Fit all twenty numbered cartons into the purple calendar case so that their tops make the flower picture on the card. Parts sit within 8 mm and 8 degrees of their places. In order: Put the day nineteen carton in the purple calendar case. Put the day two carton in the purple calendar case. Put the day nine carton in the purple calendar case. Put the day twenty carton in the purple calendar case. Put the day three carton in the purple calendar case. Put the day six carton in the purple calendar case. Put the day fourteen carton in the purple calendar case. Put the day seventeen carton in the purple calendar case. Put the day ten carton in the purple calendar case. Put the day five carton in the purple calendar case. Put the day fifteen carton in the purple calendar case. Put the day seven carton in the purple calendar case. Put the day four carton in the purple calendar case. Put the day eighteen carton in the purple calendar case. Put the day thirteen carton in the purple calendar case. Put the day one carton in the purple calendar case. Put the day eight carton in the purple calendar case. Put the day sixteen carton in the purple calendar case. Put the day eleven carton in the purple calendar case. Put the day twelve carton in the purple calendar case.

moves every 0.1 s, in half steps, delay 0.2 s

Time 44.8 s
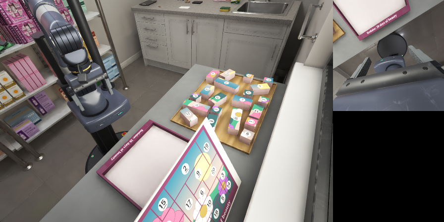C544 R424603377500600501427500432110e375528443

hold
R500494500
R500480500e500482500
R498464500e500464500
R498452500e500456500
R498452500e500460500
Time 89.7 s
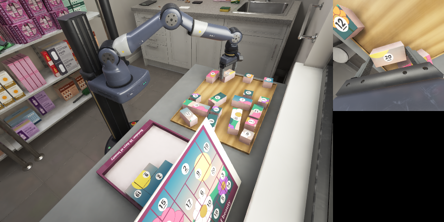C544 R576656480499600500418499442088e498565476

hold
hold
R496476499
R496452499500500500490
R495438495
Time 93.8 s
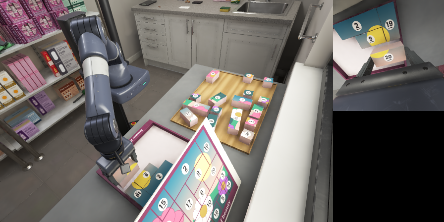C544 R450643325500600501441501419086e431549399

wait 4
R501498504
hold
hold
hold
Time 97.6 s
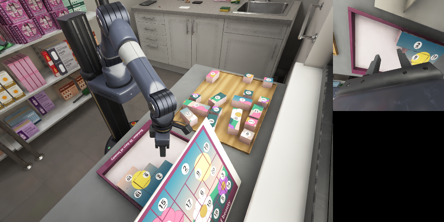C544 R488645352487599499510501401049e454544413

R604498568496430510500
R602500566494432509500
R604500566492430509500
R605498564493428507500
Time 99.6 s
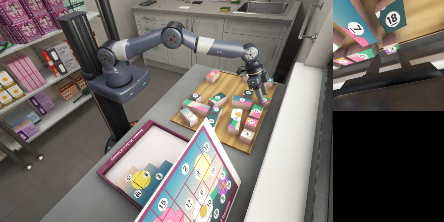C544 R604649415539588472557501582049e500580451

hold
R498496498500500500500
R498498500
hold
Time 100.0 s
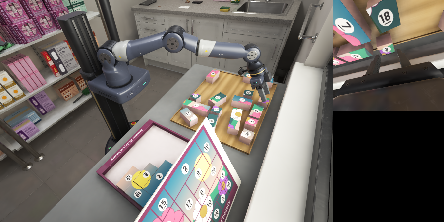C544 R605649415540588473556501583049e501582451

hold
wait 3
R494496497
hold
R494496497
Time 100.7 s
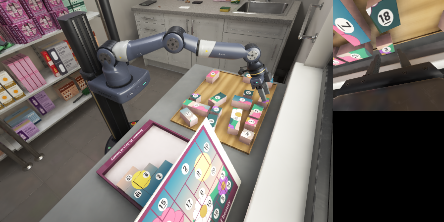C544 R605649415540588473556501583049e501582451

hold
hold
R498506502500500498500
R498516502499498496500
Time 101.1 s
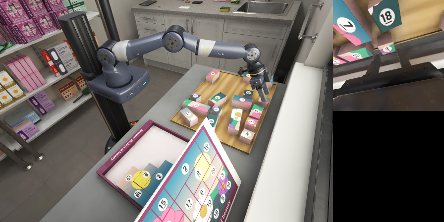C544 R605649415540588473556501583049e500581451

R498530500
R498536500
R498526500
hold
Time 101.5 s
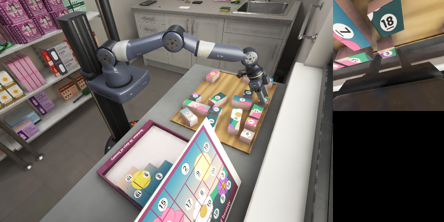C544 R605655415541587472555500584049e501582451

hold
R496498499500500500486
hold
hold
hold
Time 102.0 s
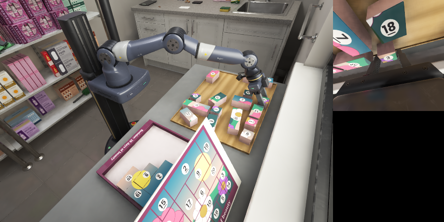C544 R605656415541587472555500584043e501583451

hold
hold
R498474500500500500490
R496452499
R494438499
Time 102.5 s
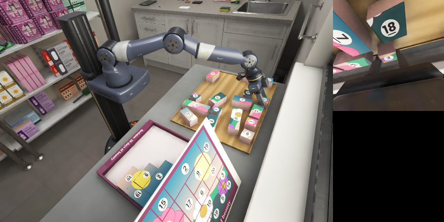C544 R605653415541587472555501584042e501582451

R487442494500502500500
R459454479500506500500
R427468463500510500500
R401478451502516500500
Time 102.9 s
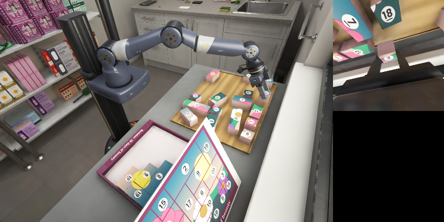C544 R601643413541587471557501582042e497571451

R390488443502524500500
R384494440500530500500
R382496440500536502500
R382496440500542502500
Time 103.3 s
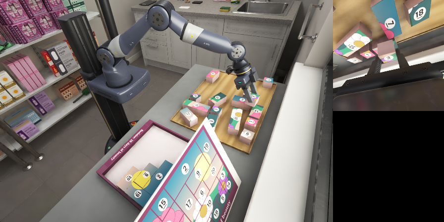C544 R575640400535587464572500569042e486551447

R381496437500546502500
R381498437502550502500
R381498437500556500500
R381498437500562500500
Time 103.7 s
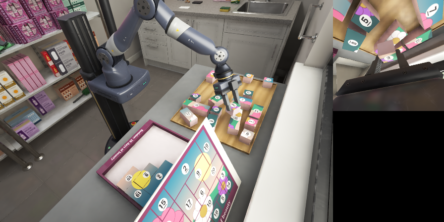C544 R553640388522587456589500545042e476541443

R379498437500566502500
R381500437500572502500
R381500437500574500500
R387500438500574500500
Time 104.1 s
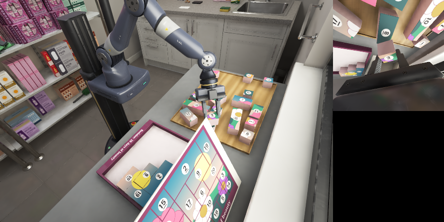C544 R527640375499587451600500498042e470537439

R392500441500574502500
R394500444500576502500
R398500446500574500500
R400500446500572500500
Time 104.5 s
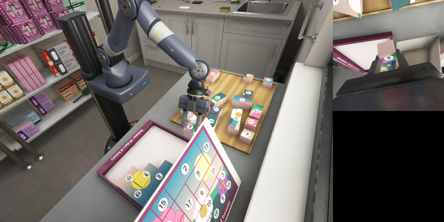C544 R503640363473587459583500445042e466539430

R401502449502572500500
R403502449502572500500
R399502448500574502500
R401502449500572502500
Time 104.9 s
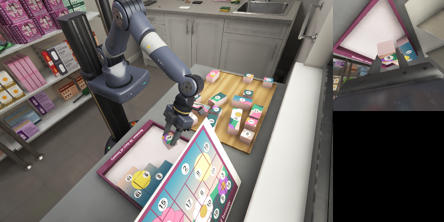C544 R482640351455587480542501409042e461545418

R401502449500572500500
R397502448500572500500
R396504446500572500500
R398506446500566500500
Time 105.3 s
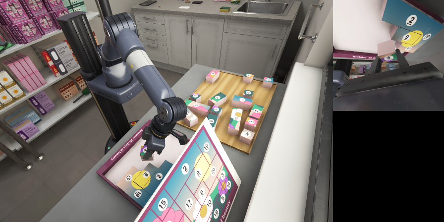C544 R460641340451587507487501401042e452554403

R399506448500560500500
R423506463500544500500
R445506475500530500500
R473502489500514502500
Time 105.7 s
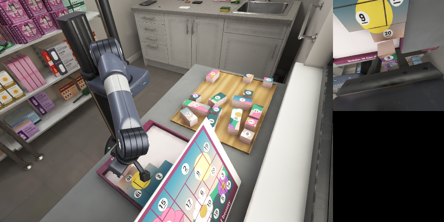C544 R440643329459587528446501416042e440568391

R492500499
R500498502498500500500
hold
hold
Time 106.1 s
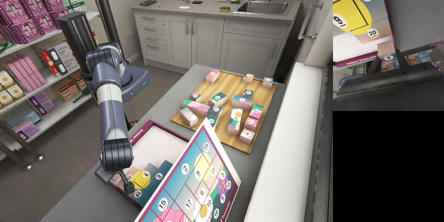C544 R437643328460587530441501419042e438572389

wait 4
R504498503
hold
hold
hold
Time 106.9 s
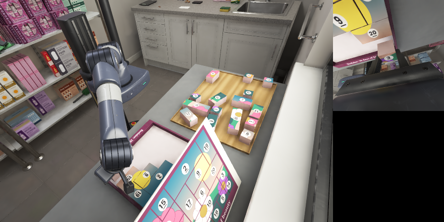C544 R437643328460587530441501419042e438571389

R497504504
R497512506502500502500
R497520504
R500526502
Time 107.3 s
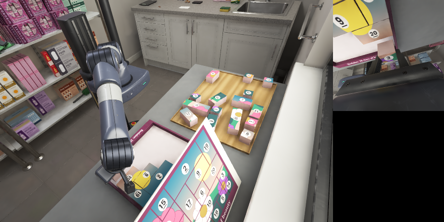C544 R437644328460587530441501419042e438572389

R500530502
R502532500
R501534496
R499532494
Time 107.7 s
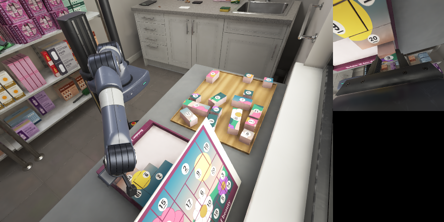C544 R437650328459586531441501419042e438576388

R497518495
R498504500
hold
hold
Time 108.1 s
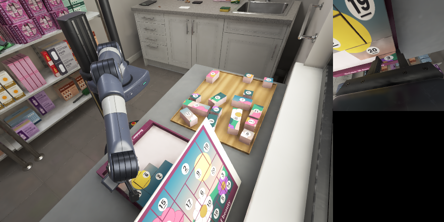C544 R437656327460586531441501419042e438580387

R500498502500500500510
R500498502500500500506
hold
hold
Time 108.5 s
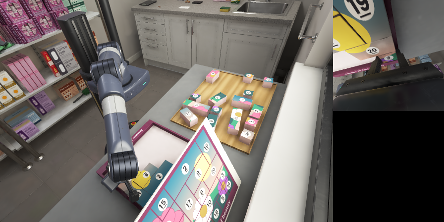C544 R437656327460586531441501419048e438580387

hold
hold
R500480502
R499460506
R496456524496500497500
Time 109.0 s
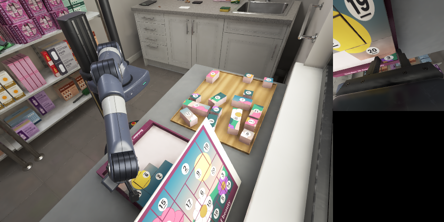C544 R437655327459586531441501419048e438580387

R498462546497500495500
R520470574495502491500
R549480592492502488500
R576486592490500486500
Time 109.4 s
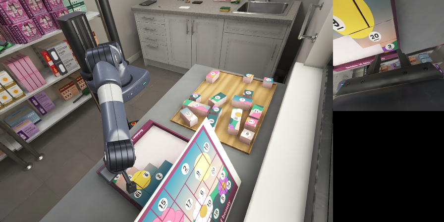C544 R437647333462588529441501419048e438561394

R594492581490500486500
R606496567490502486500
R612496556489502484500
R618498548489502482500
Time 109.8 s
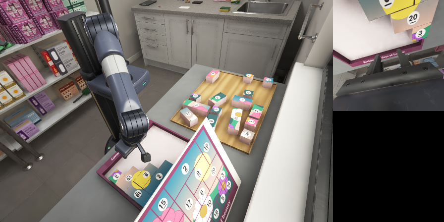C544 R455645352470593522441500420048e444546406

R619500542489502482500
R622500535487500482500
R625500529487500482500
R624500523487502482500
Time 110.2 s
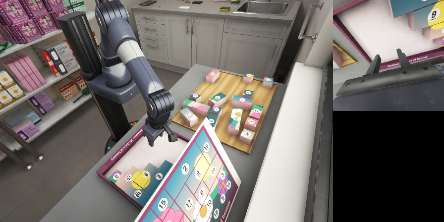C544 R481645361482597513440500420048e453542414

R625502519487502482500
R625500515487500482500
R624502511489500482500
R627502507489500482500
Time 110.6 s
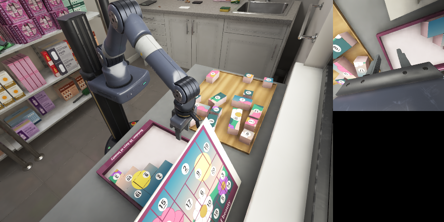C544 R512645366496600502439500421048e463545419

R627504505487502482500
R628504501487502484500
R624504497489500484500
R621504494490500486500
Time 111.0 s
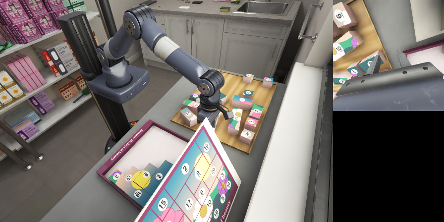C544 R540646367508599493438500421048e475556421

R615506493490500486500
R592508495491500490500
R557506498495500493500
R529504499
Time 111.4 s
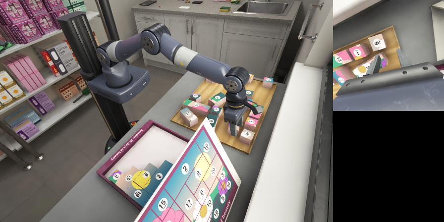C544 R564648366516598487438500421048e486576422

hold
R498498500
hold
hold
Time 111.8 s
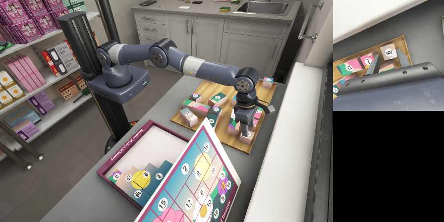C544 R568649366518597486438500421048e488583422

hold
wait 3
R496498501
hold
R496498499
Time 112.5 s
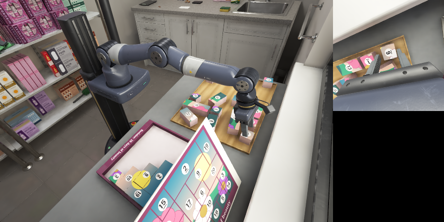C544 R568649366518597486438500421048e488582422

hold
hold
R498508502
R498518502
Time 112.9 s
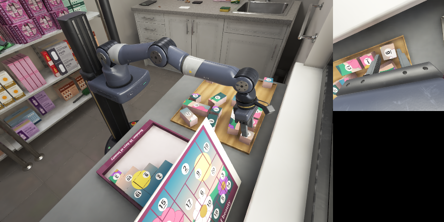C544 R568649366518597486438500421048e487582422

R498524500
R498524500
R498516500
R498504502498502500500
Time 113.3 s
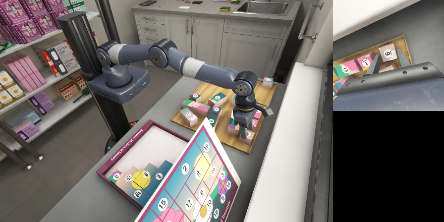C544 R568654366518597486438500421048e488584422

hold
R498496502500500498487
hold
R498498500500500500500
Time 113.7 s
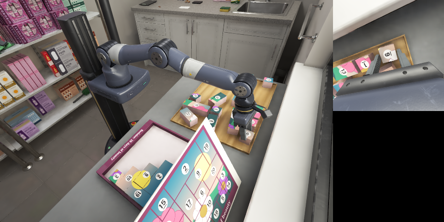C544 R568654366519597485438500422048e488583422

hold
hold
hold
R498476502500500500490
R498452502
